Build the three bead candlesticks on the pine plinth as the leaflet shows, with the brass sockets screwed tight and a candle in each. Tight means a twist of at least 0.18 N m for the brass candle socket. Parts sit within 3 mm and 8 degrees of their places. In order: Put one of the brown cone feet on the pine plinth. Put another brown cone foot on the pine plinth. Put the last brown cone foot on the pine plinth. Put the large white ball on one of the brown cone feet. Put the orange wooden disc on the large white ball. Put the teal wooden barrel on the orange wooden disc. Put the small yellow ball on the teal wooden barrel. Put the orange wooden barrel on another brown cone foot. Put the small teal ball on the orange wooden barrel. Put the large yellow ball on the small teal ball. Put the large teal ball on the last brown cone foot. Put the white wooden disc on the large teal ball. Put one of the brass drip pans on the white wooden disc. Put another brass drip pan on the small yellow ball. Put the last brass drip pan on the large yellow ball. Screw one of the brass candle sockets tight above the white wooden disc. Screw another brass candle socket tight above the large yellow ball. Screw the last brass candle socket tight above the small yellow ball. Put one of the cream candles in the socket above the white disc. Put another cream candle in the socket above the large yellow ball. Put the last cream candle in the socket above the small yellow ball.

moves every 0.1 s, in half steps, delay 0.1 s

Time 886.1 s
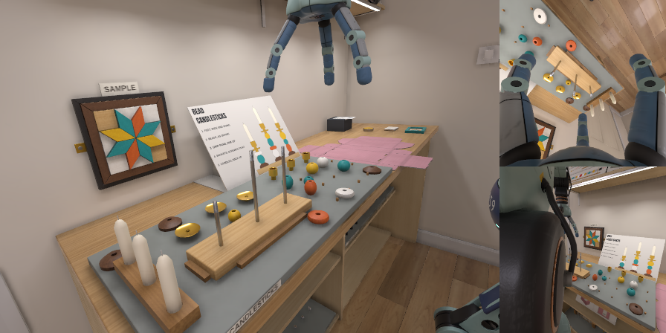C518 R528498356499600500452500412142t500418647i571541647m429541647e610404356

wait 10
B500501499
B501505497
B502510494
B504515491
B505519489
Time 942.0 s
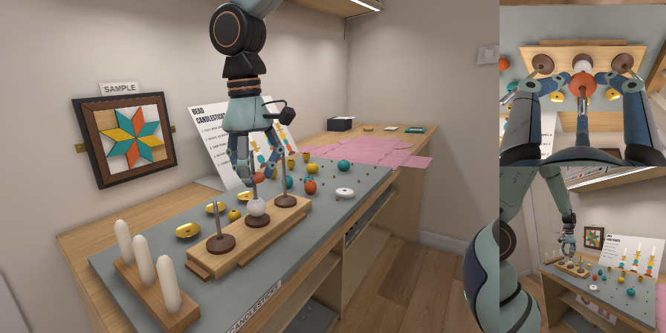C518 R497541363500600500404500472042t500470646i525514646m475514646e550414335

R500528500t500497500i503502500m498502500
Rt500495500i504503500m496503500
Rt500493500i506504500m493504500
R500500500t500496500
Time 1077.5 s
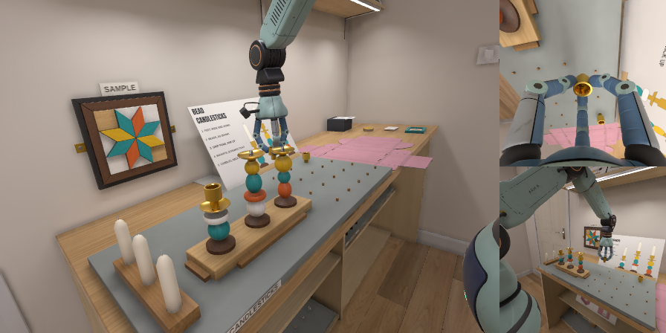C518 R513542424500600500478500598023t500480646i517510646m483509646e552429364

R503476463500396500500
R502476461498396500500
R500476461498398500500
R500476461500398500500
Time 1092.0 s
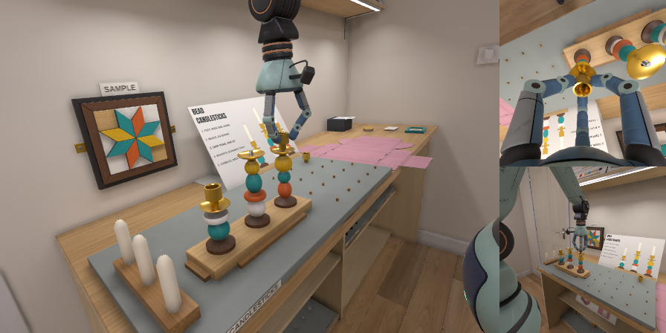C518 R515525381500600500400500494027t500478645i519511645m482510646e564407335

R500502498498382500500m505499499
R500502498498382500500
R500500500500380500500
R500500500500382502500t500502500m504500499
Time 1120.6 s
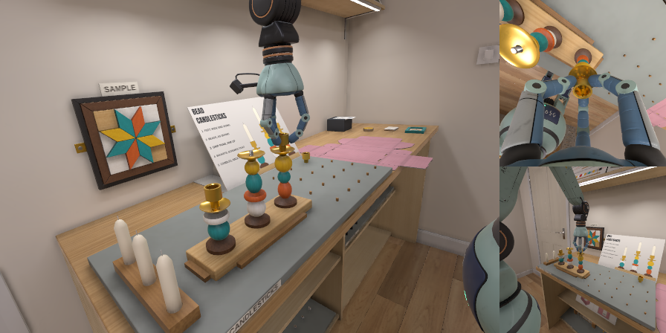C518 R515526381500600500569500573022t500481644i517508644m484511645e563408336

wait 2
Rt500506497i490495495m509493495
Rt500499500i499500500m501500500
Rt500498500i502501500m498501500
Rt500497500i503502500m497501500
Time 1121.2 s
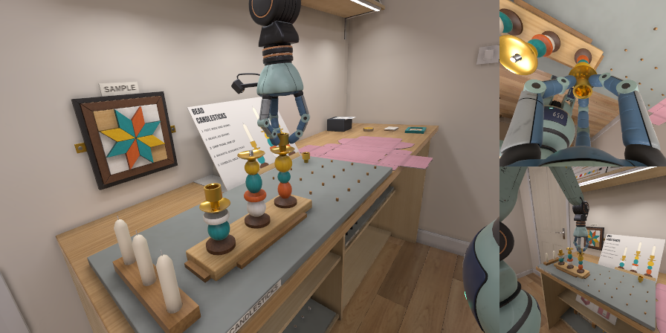C518 R515526381500600500574500568025t500480644i518509645m483512645e563408336

Rt500497500i502501500
Rt500499500
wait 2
R500498500t500498501i502501501m498501501
R502492502t500497502i503502501m497501501
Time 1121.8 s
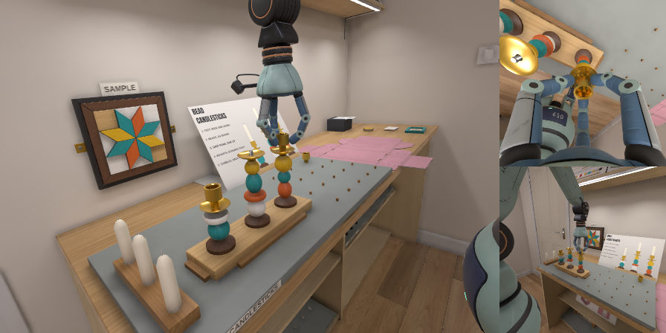C518 R514526381500600500573500568030t500477644i520510645m480512645e563408336

R502490502500476500500t500496502i503503501m496502501
R500494502500432500500t500497501i503502501m497501501
R500500500500400500500i502502501
R500502500498390500500t500498500
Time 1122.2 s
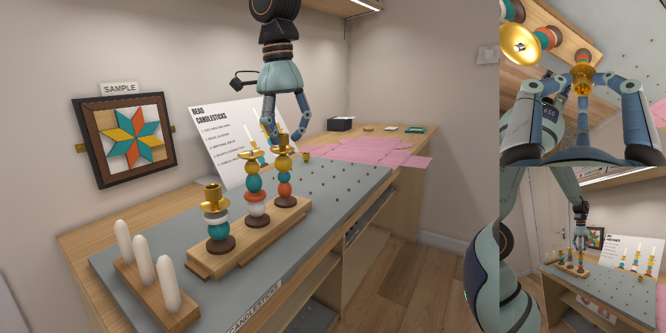C518 R515525382500600500556500583037t500474646i523513646m477514646e564407335

R500500500498390500500m499500500
R500500500500390500500
R500500500500390500500
R500500500500388500500
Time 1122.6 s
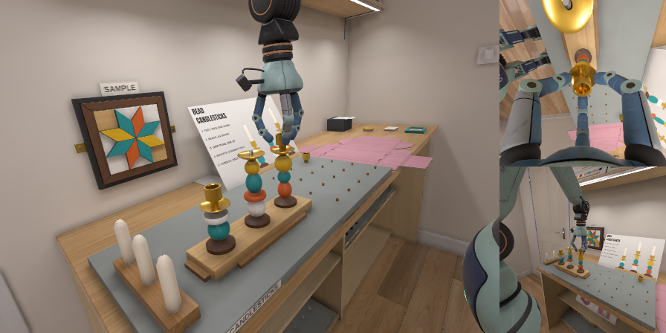C518 R515525382500600500476500597040t500472646i524514647m476514647e564408335

R500500500500390500500
R500500500498390500500
R500500500498388500500
R500500500500390502500
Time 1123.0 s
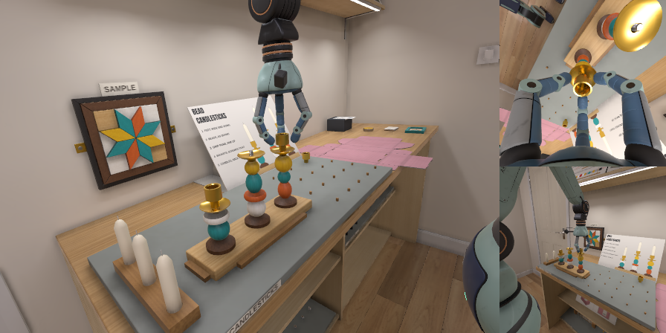C518 R515525382500600500412500547040t500472646i524514647m476514646e563408335

R500500500500390502500
R500500500500392500500
R500500500500390500500
R500500500500390500500
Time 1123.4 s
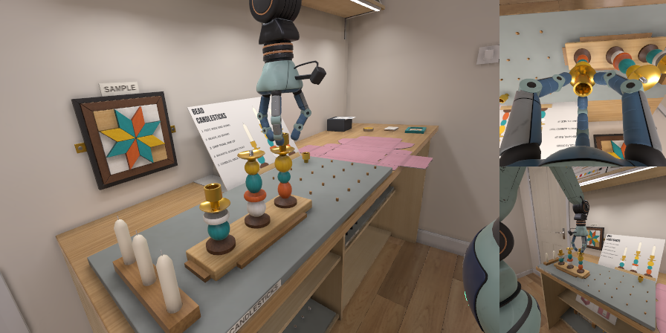C518 R515525382500600500406500467040t500472646i524514647m476514646e564408335

R500500500500388500500
R500500500500388500500
R500500500500390500500t500501500i497498499m503499499
R500500500500392500500t500507498i490494496m510495496
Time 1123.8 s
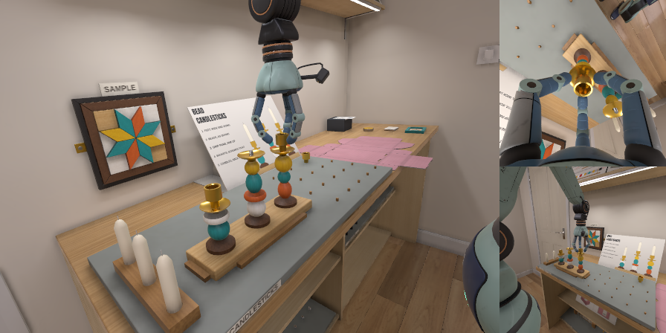C518 R515525382500600500462500407040t500472646i524514647m476514646e564408335

R500500500500390500500t500503500i496498499m504498499
R500500500498392502500t500508497i490494496m510494496
R500500500498414502500t500502501i504502502m496502502
R500502500500458500500
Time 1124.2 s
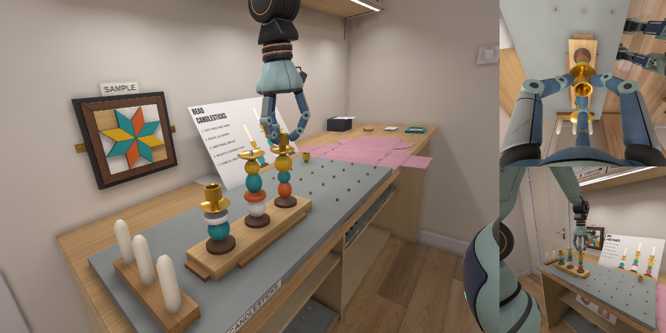C518 R515525381500600500542500409028t500477645i518511645m481511645e563408335

Rt500498501i500498500m501500501
Rt500507497i488493495m512493495
Rt500514493i479488489m521488489
Rt500516493i479488488m521488488
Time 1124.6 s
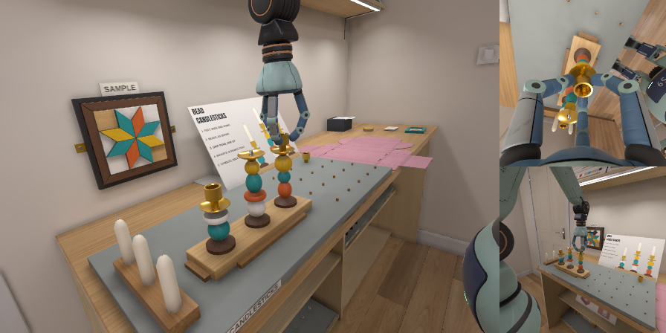C518 R515525382500600500558500419026t500479645i518510645m482510645e563408335

Rt500514494
hold
R500498500500522500500t500513494
R500500500500562500500m519489489
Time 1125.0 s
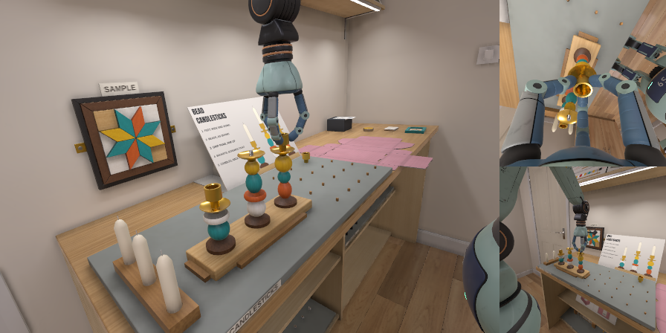C518 R515525381500600500558500418023t500481645i517509645m483509645e563408335

R500500500500590500500i480490489
R500500500500600500500
R500500500500600500500
R500500500500600498500
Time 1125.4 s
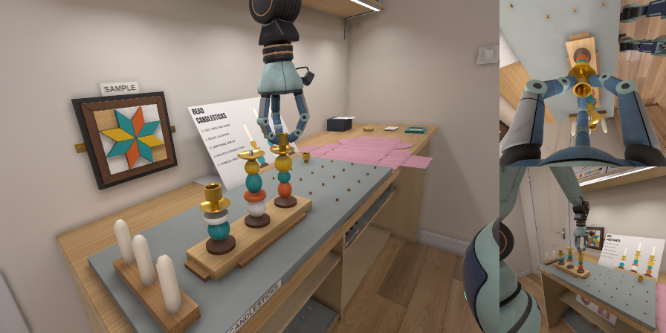C518 R515525381500600500503500400022t500481645i517509645m483509645e563408335

R500500500500576498500
R500500500500536500500
R500500500500510500500
hold
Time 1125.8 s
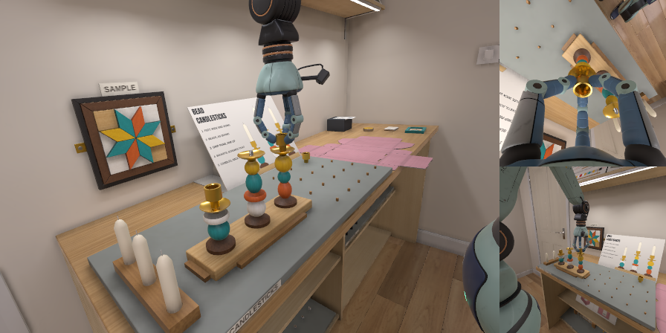C518 R515525381500600500451500413022t500481645i517509645m483509645e563408335

Rt500508497i486493494m513493494
R500500500500522500500
R500500500500564500500
R500500500500592500500
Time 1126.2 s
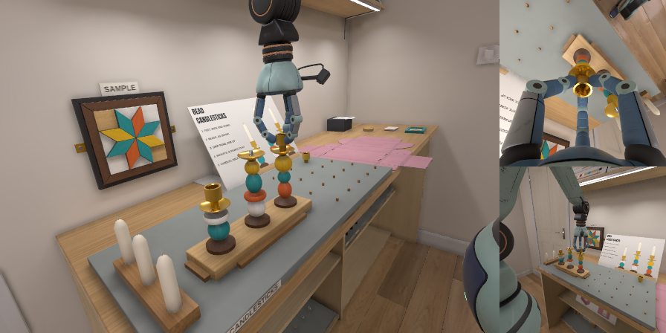C518 R515525381500600500445500417023t500480645i517509645m483509645e563408335

R500502502500602500500t500509496i485493492m514493493
R500502502500602498500t500511494i483492490m516491491
R500500500500602498500t500513494i480491489m518490490
R500500500502582500500t500513493i480490488m519489489
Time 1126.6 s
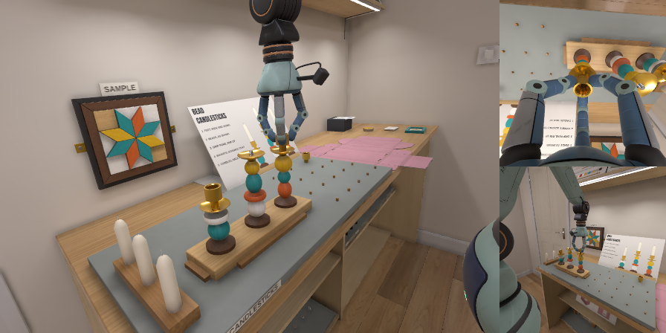C518 R515525381500600500403500474023t500480645i517509645m483510645e563408335

R500500500500538500500
Rm519490489
R500500502500500500500
hold
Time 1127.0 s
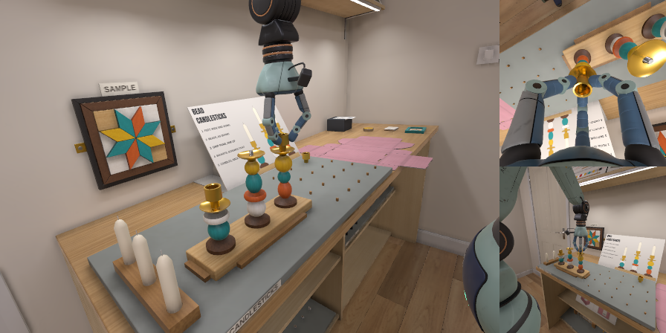C518 R515526381500600500401500512022t500481645i517509645m483509645e563408335

R500500500500522500500
R500500500500564500500
R500500500500594500500
R500500500500602500500
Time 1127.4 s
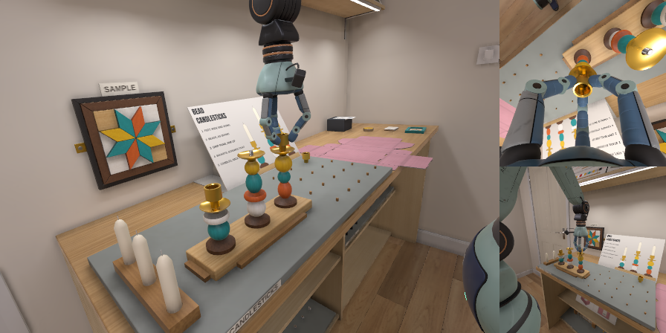C518 R515526381500600500406500533022t500481645i517509645m483509645e563408335

R500500500500604498500
R500500500500604498500
R500500500500580500500
R500500500500538500500
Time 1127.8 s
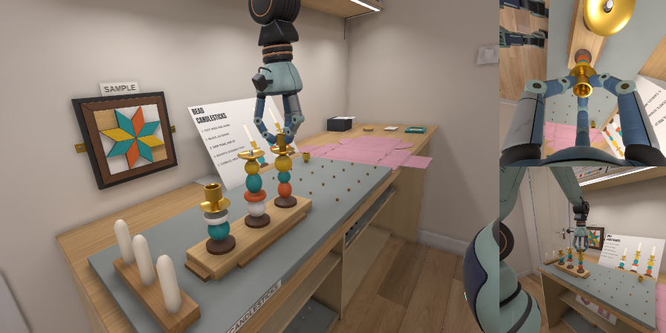C518 R515526382500600500455500590022t500480645i517509645m483510645e563408335

R500500500500510500500
hold
hold
R500500500500544500500t500513494i479492488m518489489
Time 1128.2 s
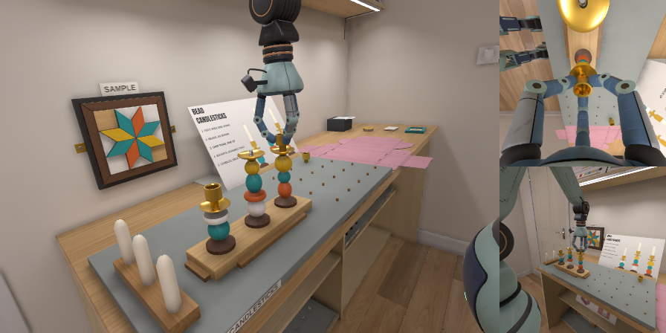C518 R515526382500600500471500596023t500480645i517508645m484510645e563408335

R500500500500588500500
R500500500500602498500
R500500500500598498500
R498500500500560500500i478493488m517487490
